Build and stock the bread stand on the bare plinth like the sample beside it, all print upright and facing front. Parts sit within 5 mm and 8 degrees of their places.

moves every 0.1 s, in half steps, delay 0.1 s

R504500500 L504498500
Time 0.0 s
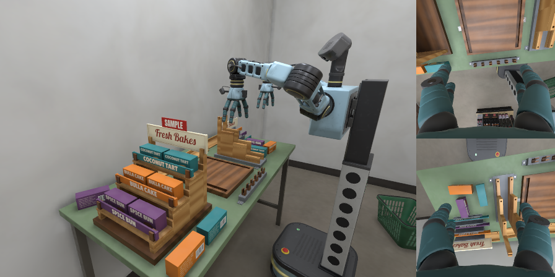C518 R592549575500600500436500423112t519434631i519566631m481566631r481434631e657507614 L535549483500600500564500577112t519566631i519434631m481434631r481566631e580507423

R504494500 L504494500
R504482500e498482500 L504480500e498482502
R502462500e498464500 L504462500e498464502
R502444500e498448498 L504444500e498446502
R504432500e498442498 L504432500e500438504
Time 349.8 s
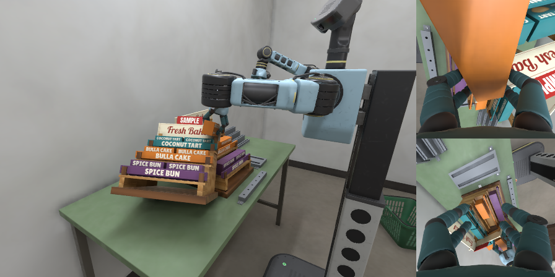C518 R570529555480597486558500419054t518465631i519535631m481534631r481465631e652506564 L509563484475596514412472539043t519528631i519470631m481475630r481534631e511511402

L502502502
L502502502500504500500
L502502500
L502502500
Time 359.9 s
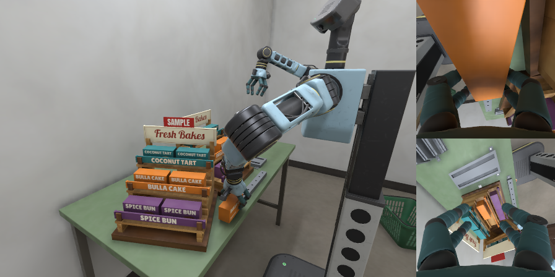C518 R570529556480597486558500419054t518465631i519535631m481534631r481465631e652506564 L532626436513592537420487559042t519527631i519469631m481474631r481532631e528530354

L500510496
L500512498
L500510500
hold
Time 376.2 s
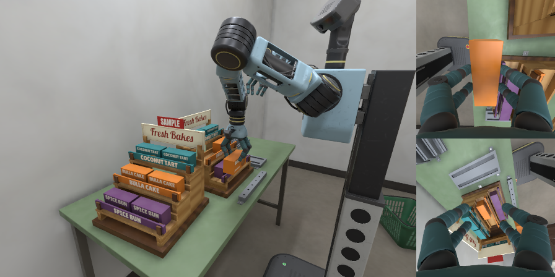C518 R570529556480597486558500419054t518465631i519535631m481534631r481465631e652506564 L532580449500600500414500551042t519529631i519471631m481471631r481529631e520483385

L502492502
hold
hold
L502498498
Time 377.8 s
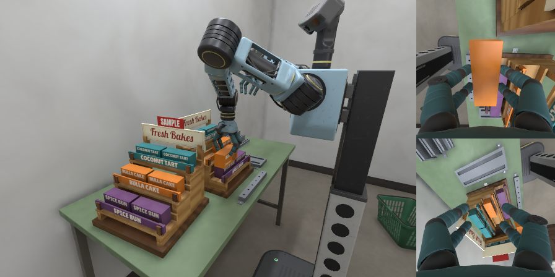C518 R561529563480597486558500419054t518465631i519535631m481534631r481465631e642506572 L523578456500600500414500551042t519529631i519471631m481471631r481529631e511483392

hold
hold
hold
hold
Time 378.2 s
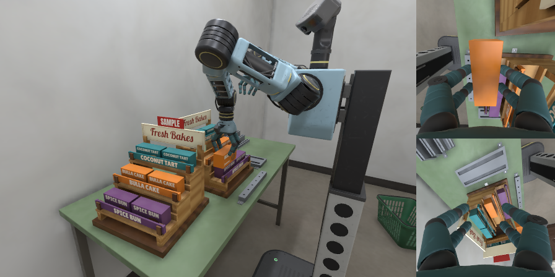C518 R560529563480597486558500419054t518465631i519535631m481534631r481465631e642506572 L522579457500600500414500551042t519529631i519471631m481471631r481529631e510483392

hold
hold
B499493500
B498482500
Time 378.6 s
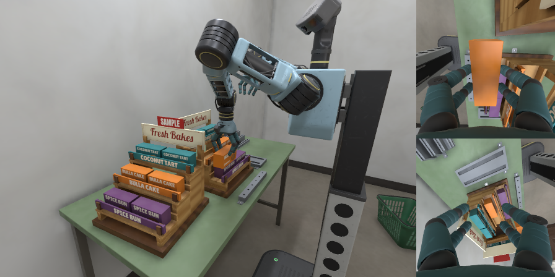C518 R560529563480597486558500419054t518465631i519535631m481534631r481465631e641506572 L522579457500600500414500551042t519529631i519471631m481471631r481529631e510483393

B497472500
B497473500
B498483500
hold
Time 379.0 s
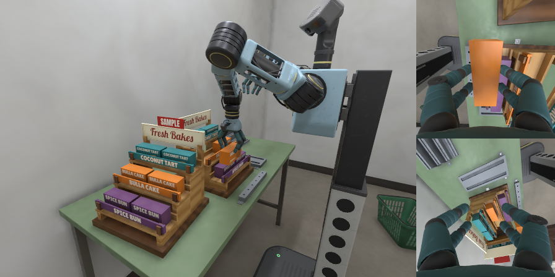C518 R568529573480597485558500419054t518465631i519535631m481534631r481465631e648506579 L530578466500600500414500551042t519529631i519471631m481471631r481529631e517483400

hold
hold
hold
hold
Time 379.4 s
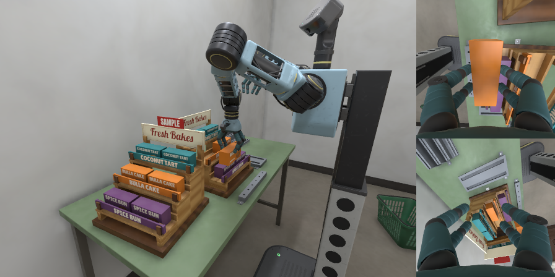C518 R566528570480597486559500419054t518465631i519535631m481534631r481465631e648506580 L528579464500600501414500551042t519529631i519471631m481471631r481529631e517483400

hold
hold
hold
hold
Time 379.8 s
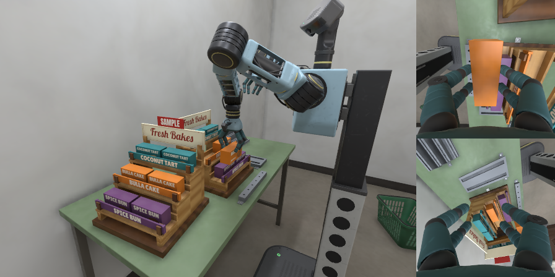C518 R568529572480597485558500419054t518465631i519535631m481534631r481465631e649506580 L529579466500600500414500551042t519529631i519471631m481471631r481529631e517483401

B502500500
B510499500
B522499500
B529498499
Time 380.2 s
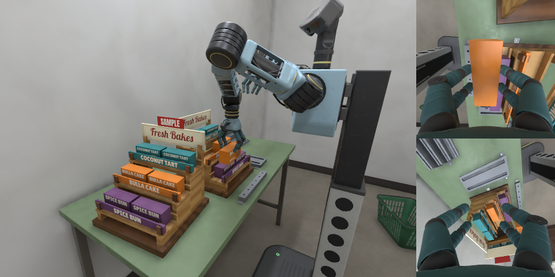C518 R566528573480597486558501419054t518465631i519535631m481534631r481465631e647506581 L527578466500600500414499551042t519529631i519471631m481471631r481529631e516483402

B527498499
B517499500
hold
hold
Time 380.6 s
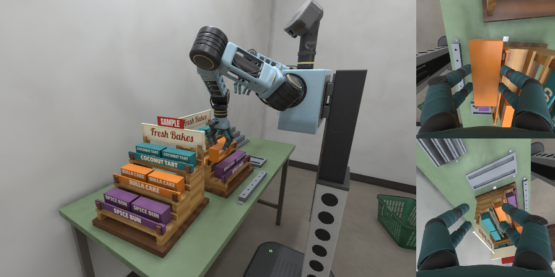C518 R555530581481597485558499419054t518465631i519535631m481534631r481465631e638506588 L517580474501600499414501551042t519529631i519471631m481471631r481529631e507483409

hold
hold
hold
hold
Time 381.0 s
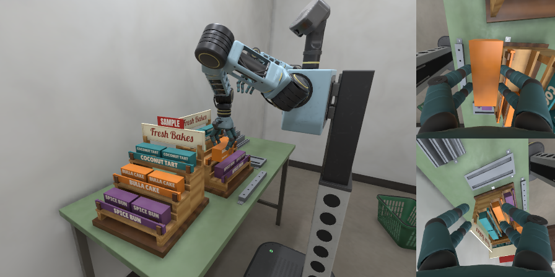C518 R558528578480597486558500419054t518465631i519535631m481534631r481465631e639506587 L520578472500600500414500551042t519529631i519471631m481471631r481529631e508483408

hold
hold
hold
hold
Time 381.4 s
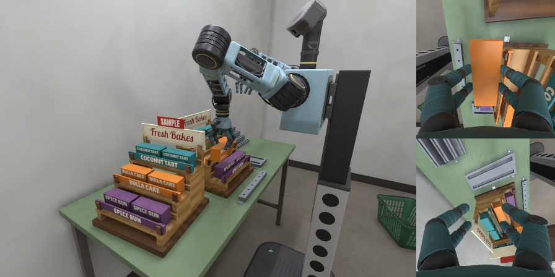C518 R557529579480597486558500419054t518465631i519535631m481534631r481465631e639506587 L519579472500600500414500551042t519529631i519471631m481471631r481529631e507483408

hold
hold
L496496508504500506500
L492490516510502514500e500502502
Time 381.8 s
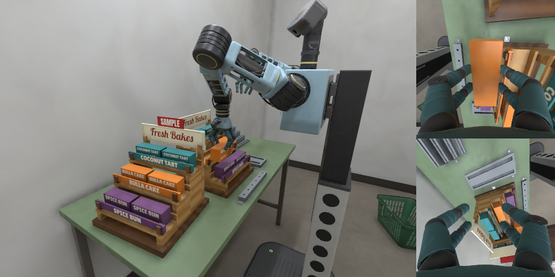C518 R557529579480597486558500419054t518465631i519535631m481534631r481465631e639506587 L519579473500600500414500551042t519529631i519471631m481471631r481529631e507483408

L484476536514502522500e498502506
L474468554518502528500e498496518
L464474570518502530500e496498538
L458488580518502528500e488512548
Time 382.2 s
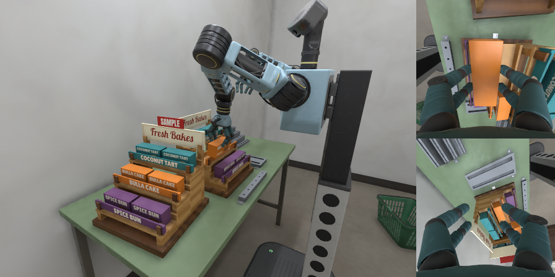C518 R558529579480597486558500419054t518465631i519535631m481534631r481465631e639506587 L515575479488599507416486552042t519529631i519471631m481471631r481529631e507483409

L462512574514502520500e484522556
R502498498 L470534560510500512500e482530556
L480546538e482534544
L490548518504500504500e484538532
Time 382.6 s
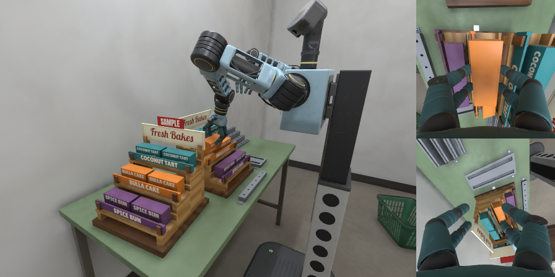C518 R557529579480597486558500419054t518465631i519535631m481534631r481465631e639506587 L509578491477596514418473551042t519529631i519471631m481471631r481529631e505485418

L496534506e488530516
hold
hold
hold
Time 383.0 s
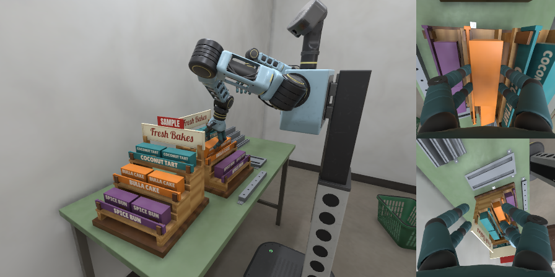C518 R557529579480597486558500419054t518465631i519535631m481534631r481465631e639506587 L508583493476596515418472550042t519529631i519471631m481471631r481529631e503490422

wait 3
L502500496
L502504496
L502508496500502500500
L502510498
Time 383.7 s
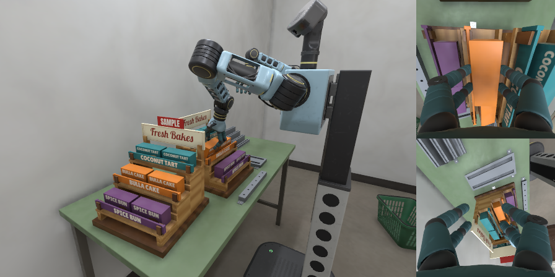C518 R558529579480597486558500419054t518465631i519535631m481534631r481465631e639506587 L508584493476596515418472551042t519529631i519471631m481471631r481529631e503490422

L502510498e496512504
L502510498e494514502
L502510498e494516502
L502512496e496514504
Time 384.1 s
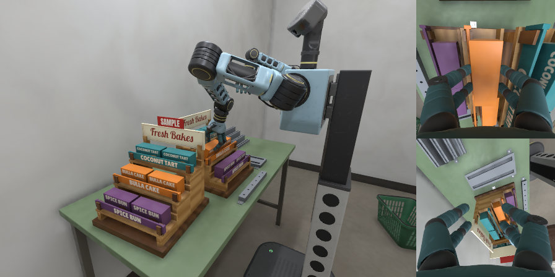C518 R558529579480597486558500419054t518465631i519535631m481534631r481465631e639506587 L508586493476596515419472551042t519529631i519471631m481471631r481529631e503492422

L502512496e496514502
L502512498e496514504
L502512498e496514504
L500512498e496512502
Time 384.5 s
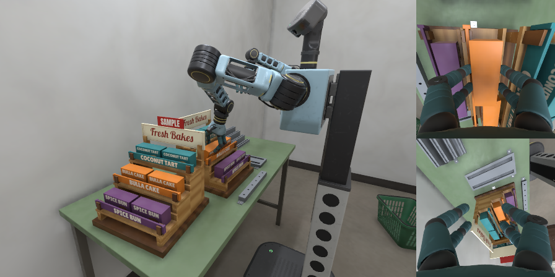C518 R558529579480597486558500419054t518465631i519535631m481534631r481465631e639506587 L508588493476596515419472551042t519529631i519471631m481471631r481529631e502494422

L500510496
hold
L502502496500500500500
hold
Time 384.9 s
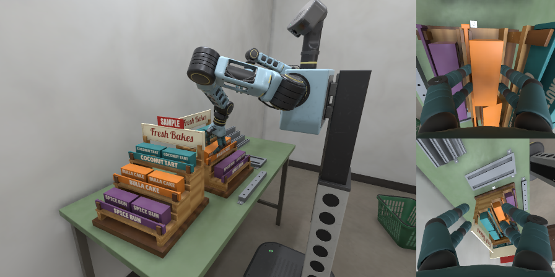C518 R558529579480597486558500419054t518465631i519535631m481534631r481465631e639506587 L508590493476596515419472552041t519529631i519472631m481471631r481529631e501495423

hold
R496508484502498500500t500512500i500488500m500488500r500512500 L502502498t500496500i500507499m500508498r500493499
R490520468 Lt500499500i500499500m500499500r500499500
R484534446504494500500t500512500i500488500m500488500r500512500 Lt500502500i500498500m500498500r500502500
R476548428506492500500t500511500i500489500m500489500r500512500 Lt500503500i500496500m500496500r500503500
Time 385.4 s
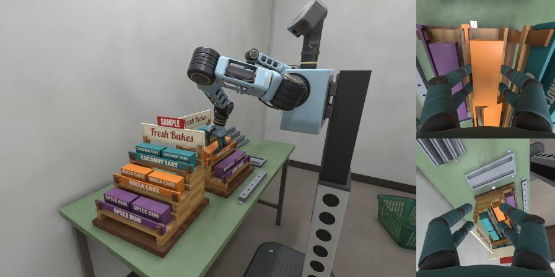C518 R557531576480597486559501419035t518475631i519526631m481526631r481474631e638506588 L508590493476596515419472552044t519531631i519471631m481471631r481530631e501495423

R470564406508490498500t500501500i500498500m500498500r500503500
R468574390508488498500t500504499i500493498m500493498r500508498
R467580380510488498500t500504500i500496500m500496500r500504500
R469582376510488498500t500504500r500504500e426504498 L502496498t500501500i500498500m500498500r500501500
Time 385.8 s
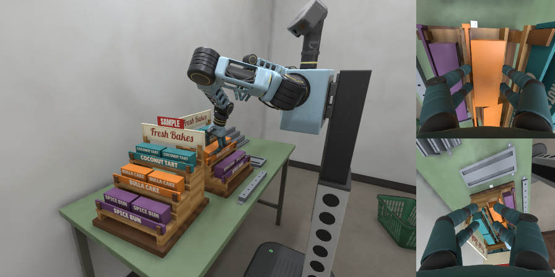C518 R552540564482598489563503422024t518480631i519520631m481520631r481481631e633507588 L508590493476596515419472551049t519534631i519468631m481468631r481533631e501496423

R471584372508488498500t500503501r500502501e420504496 L504488496t500501499
R473584372508488498500t500501500i500499500m500499500r500502500 L508476494r500501500
R477586370508486498500t500505499i500493498m500493498r500508498 L510466492
R479586370508486500500t500501500i500498500m500498500r500503500 L512456490
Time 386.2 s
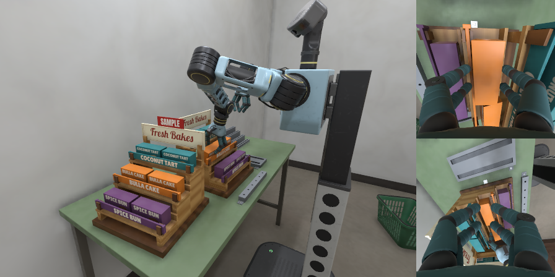C518 R547553545484599494568506427016t518484631i519517631m481516631r481485631e621508587 L509588492476596515419472551052t519535630i519467631m481467631r481534631e501495422

R481586370508486500500t500504499i500493498m500493498r500507498 L510442486502496496500t500500501i500499500m500499500
R481586370508486498500t500498501i500502501m500503501r500496501 L508424480504492492500
R479586370508486498500m500503501r500496501e374524437 L492406468506486486500e516480414
R475584370508488498500 L474392452508482480500i500499500e523488388
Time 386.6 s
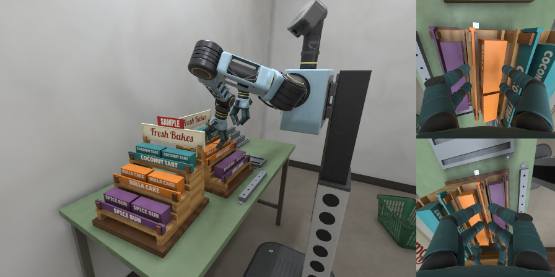C518 R544568524486599498573509433008t518487630i519512629m481511629r481490630e602512582 L510580491478596516418473550052t519535631i519466631m481466631r481534631e503490417

R467584372510486498500i500502501 L452388440510478478500r500501500e533488378
R459584376510486498500 L440386432510478476500
R445582384510486498500 L432388428508478476500
R434578396508488498500 L428388428508478476500
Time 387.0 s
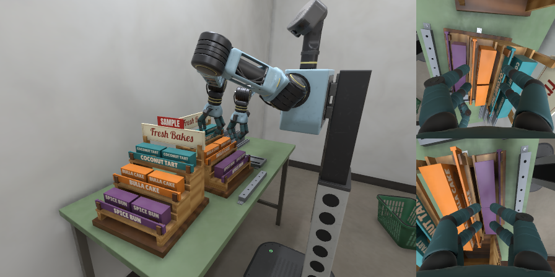C518 R537583501489599503579511440014t518485631i519515631m481515631r481485631e578518564 L502560481488597519409481537053t519535631i519466631m481466631r481535631e509489393

R428568418508488498500 L428390428506478476500
R432556440506490500500 L428392430506478476500
R448544464 L436398436504480478500
R466532480502496502500 L444410444504484482500
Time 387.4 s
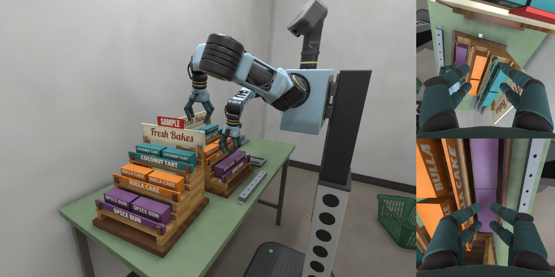C518 R527593489491599506583511445014t518485631i519515631m481515631r481485631e570523551 L492545470497598522404491527053t519535631i519466631m481466631r481535631e513491384

R482520492 L456428454502488488500
R492512498 L468444466500492492500
L482466478
L492482490
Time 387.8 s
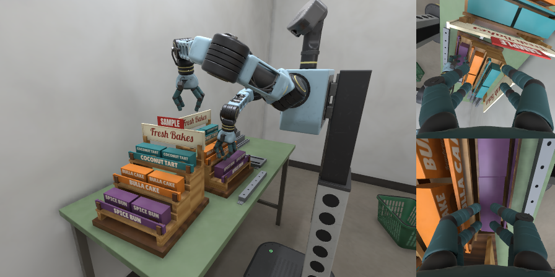C518 R523598486490599507584512447014t518485631i519515631m481515631r481485631e568525546 L484532462504597524402499519053t519535631i519466631m481466631r481535631e515492382

hold
hold
hold
hold
hold
